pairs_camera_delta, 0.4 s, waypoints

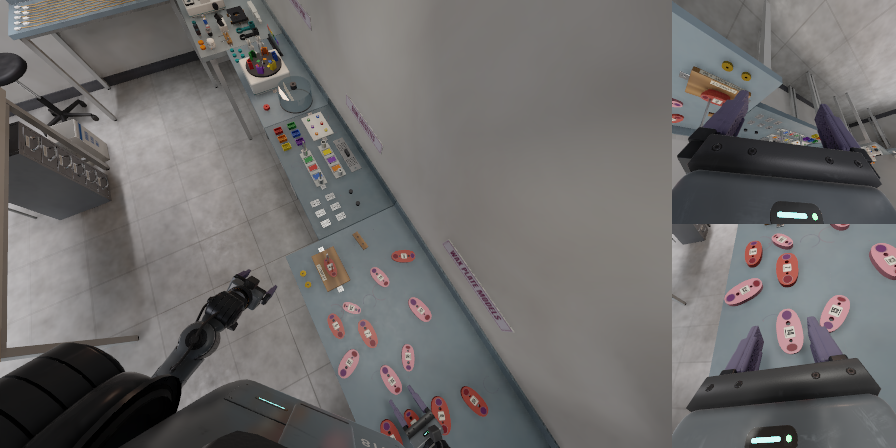R 212 556 749, -42 -40 81, 84 -50 19, 63. L -254 194 784, 9 -8 99, -86 -50 4, 94. Base. Camera 984, 0 -36 -93

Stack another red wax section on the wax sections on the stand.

R: position x=+52 y=+92 z=-17 rotation rx=-0.1 ry=-0.5 rz=-1.2 | L: position x=+0 y=+0 z=+0 | base forward=+0 left=+0 turn_left=+0.0
